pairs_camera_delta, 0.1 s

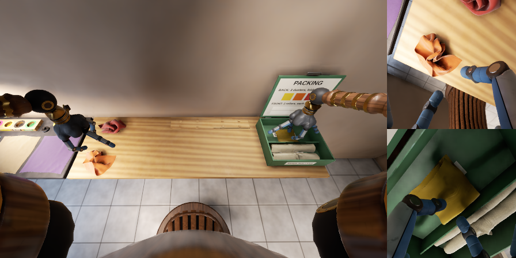R 618 29 937, 0 67 74, 0 74 -67, 33, tips 0 -27 179, 146 0 157, 0 26 179, -143 0 160. L -534 59 760, 1 55 83, 26 -81 53, 54, tips 0 36 179, 146 0 157, 0 -37 178, -146 0 158. Base. Head 0 56. Camera 871, 0 -56 -83

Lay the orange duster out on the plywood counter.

R: position x=+1 y=+0 z=-13 rotation rx=+1.9 ry=+0.0 rz=+0.0 grip=+3 thumb thumb_x=+0 thumb_y=-2 thumb_z=+0 index index_x=-1 index_y=+0 index_z=+1 middle middle_x=+0 middle_y=+2 middle_z=+0 ring ring_x=-4 ring_y=+0 ring_z=-3 | L: position x=+0 y=+0 z=+0 grip=-1 thumb thumb_x=+0 thumb_y=+0 thumb_z=+0 index index_x=-1 index_y=+0 index_z=+1 middle middle_x=+0 middle_y=+0 middle_z=+0 ring ring_x=+0 ring_y=+0 ring_z=+0 | base forward=+0 left=+0 turn_left=+0.0
